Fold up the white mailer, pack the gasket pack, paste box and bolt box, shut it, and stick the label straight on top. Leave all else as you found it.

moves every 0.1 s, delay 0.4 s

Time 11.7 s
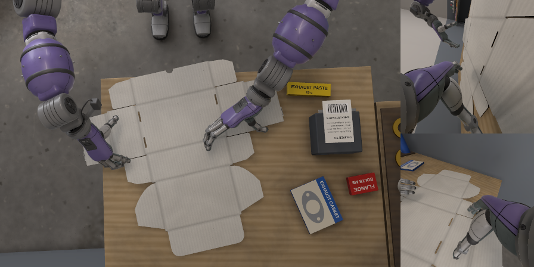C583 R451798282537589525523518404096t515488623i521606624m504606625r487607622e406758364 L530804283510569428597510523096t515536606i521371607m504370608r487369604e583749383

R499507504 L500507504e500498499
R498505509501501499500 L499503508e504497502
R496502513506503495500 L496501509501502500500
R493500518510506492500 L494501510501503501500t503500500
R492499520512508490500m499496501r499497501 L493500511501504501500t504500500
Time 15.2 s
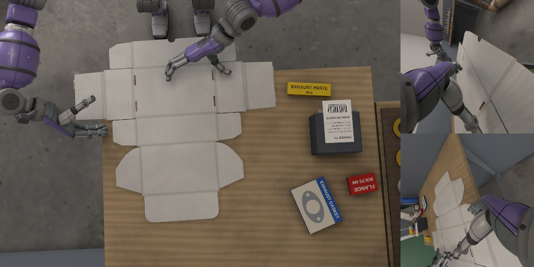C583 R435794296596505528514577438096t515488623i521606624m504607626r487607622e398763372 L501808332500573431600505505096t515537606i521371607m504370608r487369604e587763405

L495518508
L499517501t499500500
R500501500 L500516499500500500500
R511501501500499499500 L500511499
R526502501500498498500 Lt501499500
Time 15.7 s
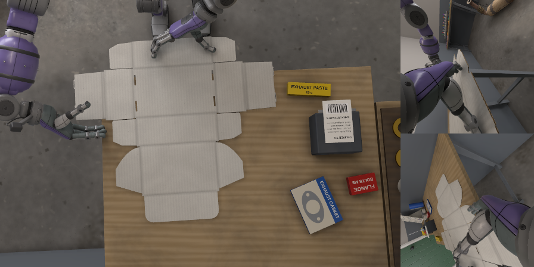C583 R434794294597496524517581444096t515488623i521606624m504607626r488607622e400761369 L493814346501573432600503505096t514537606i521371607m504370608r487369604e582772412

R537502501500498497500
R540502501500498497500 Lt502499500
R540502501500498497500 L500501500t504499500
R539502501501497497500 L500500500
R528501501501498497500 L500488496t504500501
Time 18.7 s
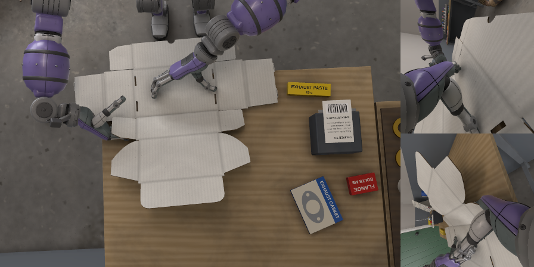C583 R458796298593495538532563429096t515488623i520605624m504607626r486608621e411769370 L494813317502572431600503506096t513537605i518369606m504370608r487369604e576768393

R500499511481499498500r501496501 Li507509506
R500500510481499498500i502497501 Li506509506
R500501510481499499500i501498501
R500502511481500499500i501500500
R500502511481500498500i501500500 Li505510507
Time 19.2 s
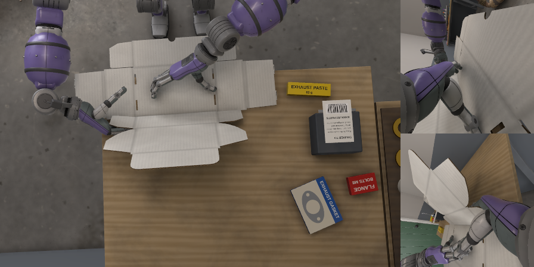C583 R458796303591506540535536414096t515488623i522602626m504607626r487608621e408775378 L493813317501573431600503504096t515537605i523369606m504370608r487369604e576767393

R500502512482499499500i501500500
R500502514482499499500
R499496518486500500500 Li504510507
R499489520i500498501
R498489523497500501500 Li504511507
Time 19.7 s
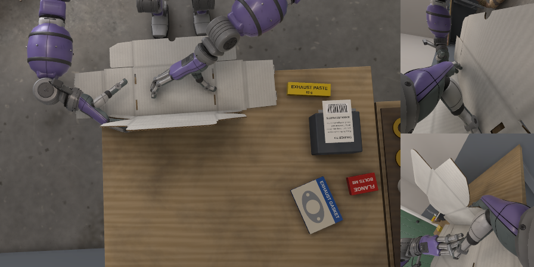C583 R458798308591517537536505407096t515488623i522605625m504607626r487608621e409781386 L493813317500573431600504504096t515537605i523369606m504370608r487369604e576767393

R499495526499500502500
R499499519 Lt510495502i504511506
Rm500498500r501496501 Li504511506
R501500490504500499500i499503499r501494502 Lt509495502i504511506
R503499474510501498500m500497500r501492503 Lt509496502
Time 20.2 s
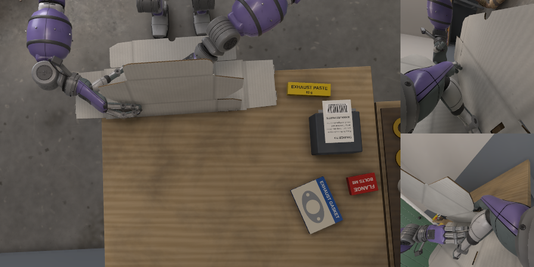C583 R457794319591523534536494407096t515488623i522604625m504608625r487610620e405786399 L493813317500573431600504504096t515537605i522369607m504370608r487369604e576767393

R504501468515503498500 Li503511507
R505505472517505499500r500495502 Lt508497502
R504505478518505500500
R503503483519504501500m500501500r499500500
R503502485519504502500r499503499
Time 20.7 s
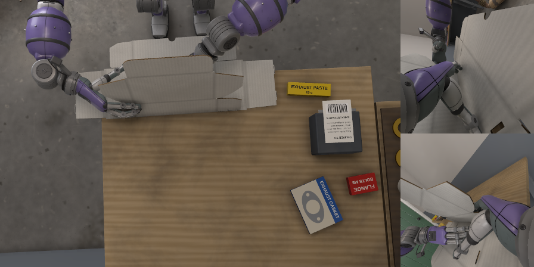C583 R458794313592518534534503406096t515488623i521606624m504606625r488606622e406784393 L493813317500573431600503504096t515537605i522370607m504370608r487369604e576767393

R503503486518504502500
R493504488516504501500 Lt508497502
R480504491514505501500
R468503494509504501500 Lt507497502
R463501497504502500500
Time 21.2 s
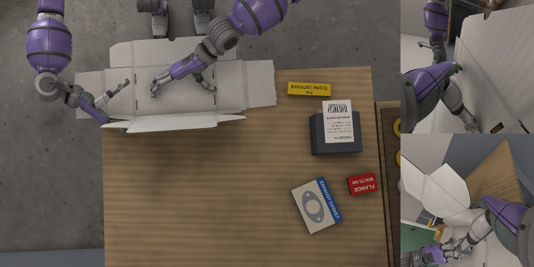C583 R459794304594509532527534410096t515488623i521606624m504606625r487606622e407780386 L493813317500573431600504504096t514537605i521370607m504370608r487369604e576767393

R474496507501502501500
R490490519500504502500
R506488527500505503500
R514488528500506503500
R521490524500506503500 Lt507496502
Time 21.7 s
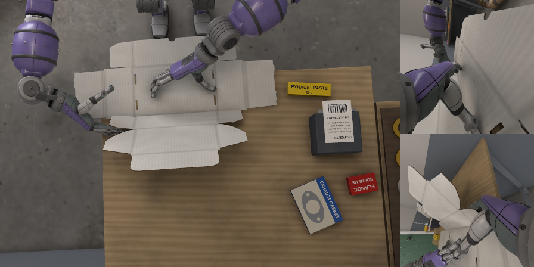C583 R446795303596506527521546414096t515488623i521606624m504607625r487606622e400777385 L493813317500573431600504504096t514537605i521371607m504370608r487369604e576767393

R527491519500506502500i501498501m500498501e496507525
R533492511500506502500
R535495502499506503500i501498501 Lt507497502
R535499494499505503500m501497500
R532504488500506503500i499500500
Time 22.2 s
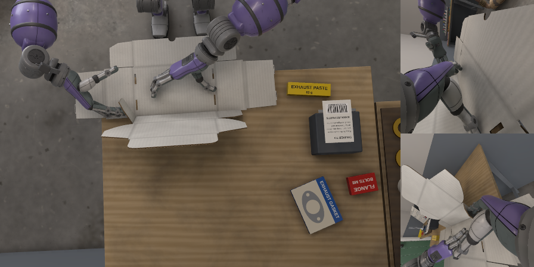C583 R453789316598512516509547412096t515488623i521607624m504608625r487606622e395783403 L493813317500573431600504504096t514537605i521371607m504370608r487369604e576767393

R529509484500506503500 Li504510506
R525513481500507503500 Lt507497502
R516511485500505503500i500501500m500501500
R507505492r500501499
R493497505500498499500
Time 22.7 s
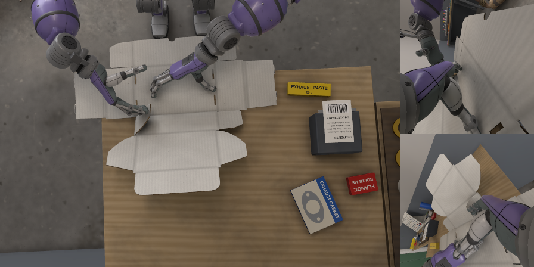C583 R470789312598518505496547412096t515488623i521605624m505605625r487606622e402786402 L493813317500573431600504504096t514537605i521370607m504370608r487369604e576767393

R481490516500494497500r501502499
R470490520501493496500
R465493516501492496500
R463499506501492496500
R463502496500493496500r499500500 Li505509506
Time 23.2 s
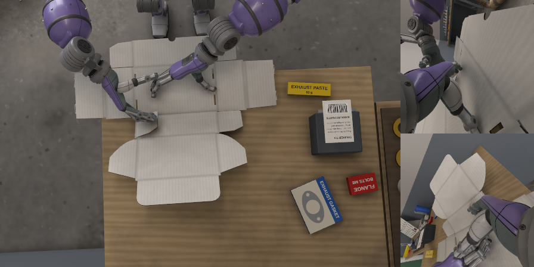C583 R471790312598519504495546412096t515488623i521604625m505606625r488606621e402786402 L493813317500573431600504504096t514537605i521371607m504370608r487369604e576767393

R473503493500495497500
R487501495
R496501498
R499501499500499500500
hold
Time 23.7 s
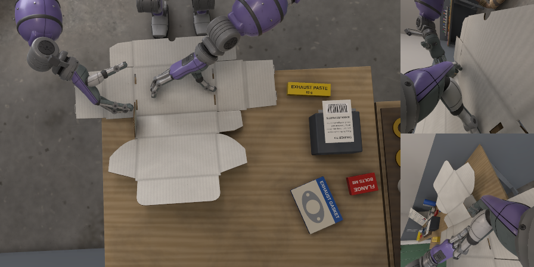C583 R453789315598512516509547412096t515488623i521604625m505606625r487607621e393782403 L493813317500573431600504504096t514537605i521370607m504370608r487369604e576767393

hold
hold
hold
Lt508498501
R501501498
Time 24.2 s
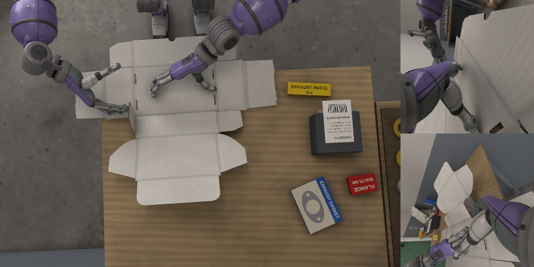C583 R452789315598512518510547412096t515488623i521604625m505606625r487607621e393781402 L493813317500573431600504504096t514537605i521370607m504370608r487369604e576767393

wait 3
R486498510497502500500 L503500498506499499500
R474496522493504500500 L503492496511499499500
R474500532488506500500 L502491495514499499500
R483506538485507500500 L501495495516499500500t500501500i502503502
R487510541484508500500 L500497494518499500500t496502499i497494496
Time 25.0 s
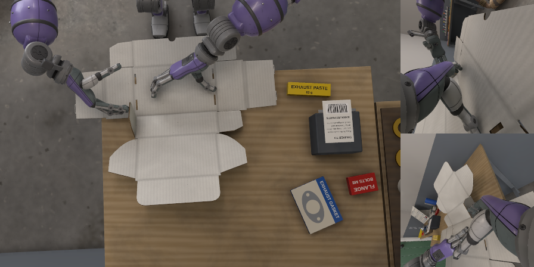C583 R450788316598512517509545411096t515488623i521604625m505606625r487607621e392781405 L493813317500575434600504504096t515536606i522372608m504370608r487369604e576766391

R487511540483508500500 L500498493519499500500t495502499i496492495
R487511538483508500500 L500498493519500500500i496493495
R488512537484507500500 L501499493518500500500
R490515535484507500500 L500498493518499501500t499500500
R493517530484507499500 L500499494518499500500
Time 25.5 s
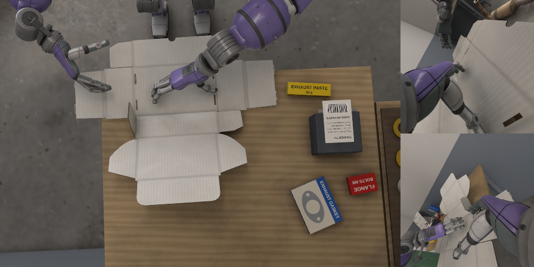C583 R440791335599515500497520402096t515488623i521604625m505606625r487607621e393785433 L494811314501591458600501507096t517536606i523374610m504370608r487369604e574758381

R497521525483507498500 L500505493519500499500
R500523520483506497500e532505512 L500510494517500499500
R501524517483506497500e524503506 L499515497511499500500
R500525516483507498500e520504501 L500517500
R500526515483507498500e523507494 L501513501
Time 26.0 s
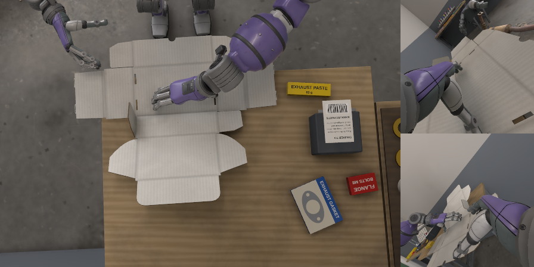C583 R435799351598511482483491402096t515488623i521604625m505606625r487607621e411787454 L494811312502600490600499507096t515536606i522371607m504370608r487369604e565755371

R501528513483506497500e522510485
R503532508483504496500e517512472 Lm500503503
R505536503483503495500e508513460 Li499500500
R512537500483503495500e504512452 Lm499503504
R520532500485503495500e503509450 Lm499504504
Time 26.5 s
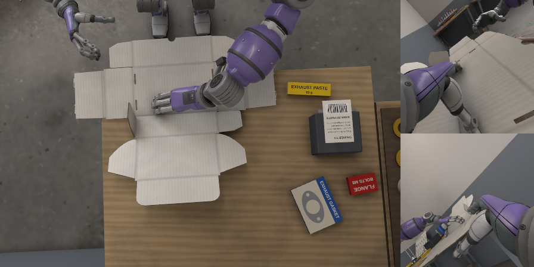C583 R435811359595498468470463412096t515488623i521604625m505606625r487607621e424790453 L494814312499600499600501508096t515537606i521370607m504368606r487369604e560756370

R533521500490502496500e511504466 Lt500499501
R540510499495502498500e514501488 Lm499504504
R531504500e509501500 Lm499505505
R515502500e502500502 Li500501501
R503501499e499500501 Lt500499502
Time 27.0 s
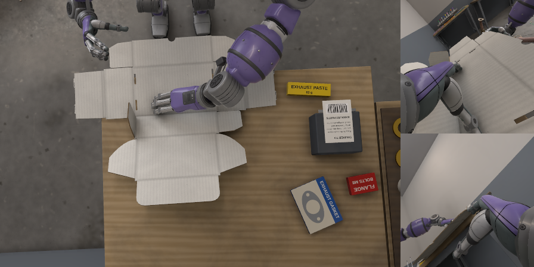C583 R444827360591479465460444427096t515488623i521604625m505606625r487607621e429795431 L494814311499600499600501508096t515537605i521370607m505368606r487369604e560756370

R500501499500500500500e499501500 Lm499506505
hold
hold
Lm498507505
hold
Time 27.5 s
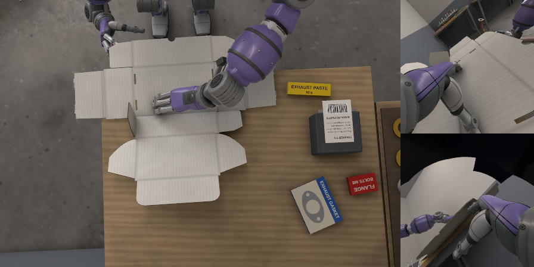C583 R452828361591478464459443429096t515488623i521604625m505606625r487607621e431795431 L494814311499600499600501508096t515537606i521370607m505368607r487369604e560756370

hold
Lm498508506
Lt500498501
hold
Lt499498501
L501511501501500496500m498509505
R505500499500499501500
R516499497500498502500 Li500499500
R524499496500497503500e504500504
R527499497500496503500e501499505
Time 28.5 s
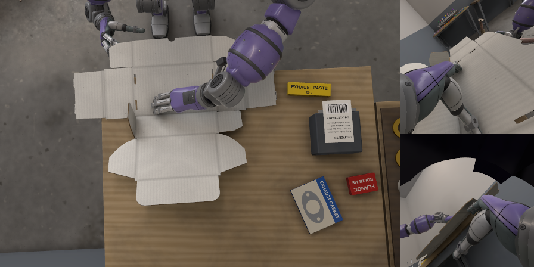C583 R452828361591478464459443429096t515488623i521604625m505606625r487607621e431795431 L494814311498600499600502508096t515537606i521371607m504368608r487369604e560756370

R518494499500495505500e494498512 Lm498509506
R505483503500493508500e485496525 Lm498510506
R494475503500490510500
R491471499500489510500
R492473495503489509500
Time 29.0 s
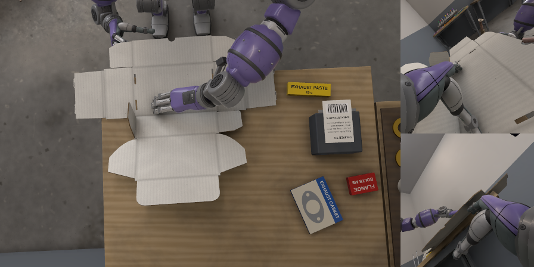C583 R462826360594484470466441427096t515488623i521604625m505606625r487607621e432795434 L494814311498600499600502508096t515537606i521370607m504369607r487369604e560756370

R495478495508491506500i503504499 Lt500497503i501501500
R496480495513494505500i504506498
R498482496516495504500 Lm499510507
R498483495517496504500i503509497
R498484494517496503500 Lt500496504i501502501m499511507
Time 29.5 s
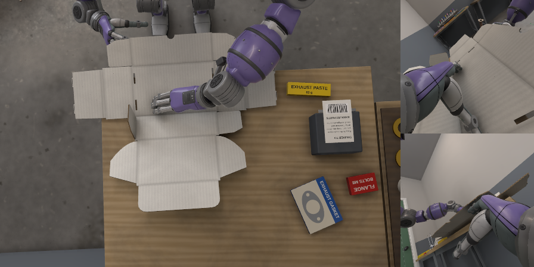C583 R459814361599500488490442419096t515488623i519601626m505606625r487607621e419792445 L494813311498600499600502508096t515537605i521369607m504369607r487369604e560756369

R497484493517496502500i502511496
R497485492517496502500i502511496
R498486491517496502500i502512495
R498485489518496502500i502512495 Li502503502
R497484485517495502500 L502519504
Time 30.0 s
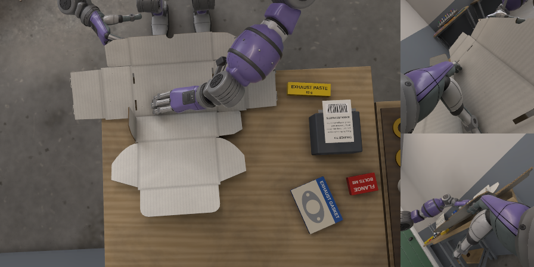C583 R458806360600509498501469405096t515488623i521601626m505606625r487607621e406786451 L494812311499600499600501508096t515537605i521369606m504369608r487369604e560755369

R497481480514494502500i503512495 Lt500495504i502504503
R497480475510495501500i504513495 Li503504504
R498480472505498501500 Lm501512506
R500486470i504514494 Lt502495505i505506505
R501495467500500500500i505515494 Li506507506
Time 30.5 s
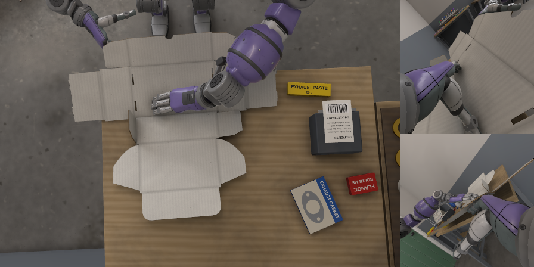C583 R458798355599512510511499401096t515488623i520603625m505606625r487607621e387778443 L494811311499600498600502508096t514537605i519368605m503369608r487369604e560755369

R499504506i505516493m499501500 L500503499500500500500i507509508m503512505
Ri505518493 L500502498t505495506i508511509
Ri505512495 Lt505495505i508511508m504507502
R499499498499500500500i503505497 Li505509506m501495497
Ri502502499 Lm500490496
